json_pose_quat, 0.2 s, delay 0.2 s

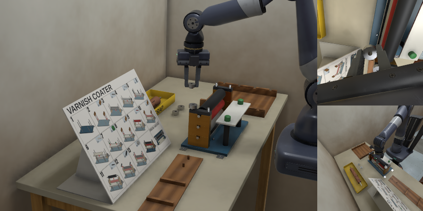R 498 68 207, 1 0 -100, -90 -44 -1, 27. Base. Camera 14 1480 705, 37 -85 -37, -92 -40 2
{"arm": {"position": [0.498, 0.068, 0.207], "rotation": [0.003, -0.849, 0.528, -0.002], "gripper": 0.027}, "base": [0.000, 0.000, 0.000]}

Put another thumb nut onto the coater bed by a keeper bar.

{"arm": {"position": [0.420, 0.135, 0.204], "rotation": [0.002, -0.995, 0.102, -0.003], "gripper": 0.001}}
